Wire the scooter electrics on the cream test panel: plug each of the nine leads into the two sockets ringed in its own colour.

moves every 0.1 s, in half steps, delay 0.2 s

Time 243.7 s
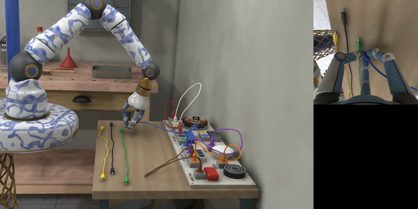C516 R478633636469594513587533465009t500487645i510504646m488506646e440516624

R506486499499498494500t500509495i484493491m516492491
R511470497496496488500t500510495i483493490m517492490
R519446495491494480500t500511494i483493489m518491489
R529426495488492474500i482492489
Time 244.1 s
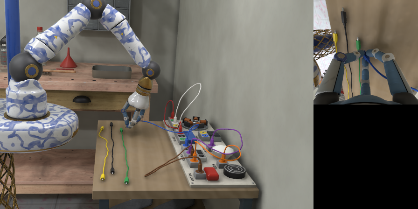C516 R479631636472595512589531465008t500488645i510504646m488506646e438514624

R539416494487490468500t500512493i481491487m520490487
R543410491488490467500
R549408490486488465500t500513493i479491486m522489486
R551410489485488467500t500514492i478490485m522488485
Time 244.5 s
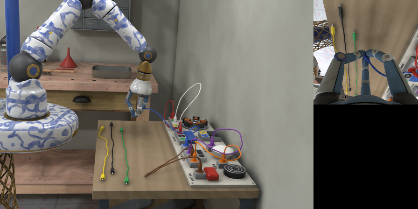C516 R486615634492600502595509469007t500488644i510504646m488506646e425504622

R558414489487488468500i477490484m523488484
R564416488487488471500t500515491i476489483m524488483
R568418486489488472500t500516490m525487482
R571426485490486475500i475489482e493498500
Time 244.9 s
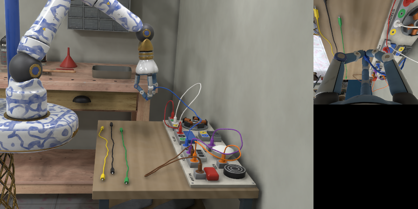C516 R499595631516599493596483478007t500488644i509504645m489506645e417498619

R580438481491486476500
R590454480493488477500
R596474477495488481500
R596494477496488483500
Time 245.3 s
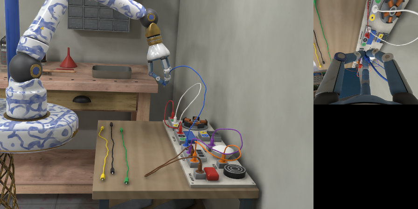C516 R516580628535593489593464489007t500489644i509504645m489506645e419499619

R591520479498486485500
R579544483501486487500
R562570484503486488500
R548590487505488489500i474489482m526487481
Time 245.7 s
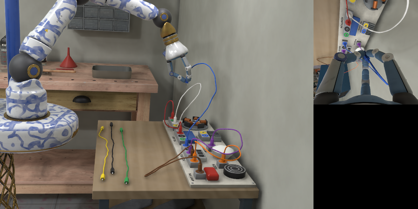C516 R536581623546588491589454499007t500489644i509504645m489506645e431506619

R539602491506488490500
R537606490507488493500
R535604489509488494500
R531600491509490494500
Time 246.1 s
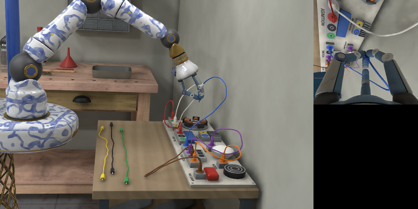C516 R547600621553585498585448506007t500489644i509504645m489506645e443514616

R523586493508492495500
R514572497
R507550497503498499500
R500530500
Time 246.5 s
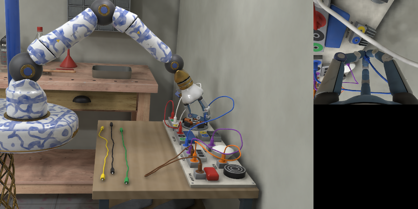C516 R554619619556583505583444508007t500489644i509504645m489506645e453523610

R497514501
hold
hold
hold
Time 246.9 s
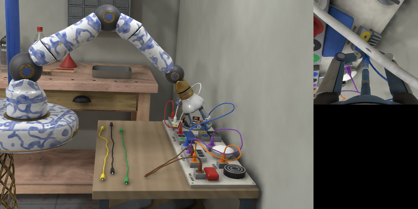C516 R555625619556583506582444509007t500489644i509504645m489506645e455525609

hold
R496508502500500512500
R495516504501500522500
R500516500
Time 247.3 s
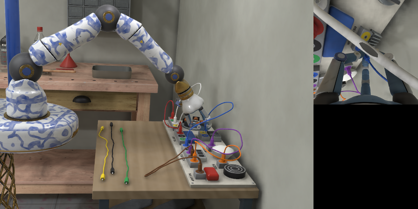C516 R554625619555583506583445509007t500489644i509504645m489506645e455526610

R505510496500500504500i474490482m527488481
R502508497
R501510498
R500512500
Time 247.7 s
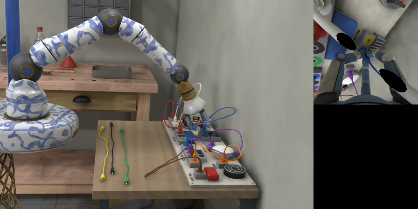C516 R554628620547588506588452509006t500489643i509505645m489506645e457529610

R500514500t500514492i474489481
hold
hold
hold
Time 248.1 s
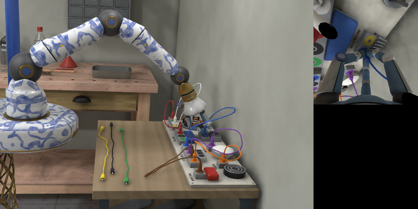C516 R554629619548588506587452509006t500490643i509505645m489507645e458529609

R498504503
R497498505
R496498502
R497498498
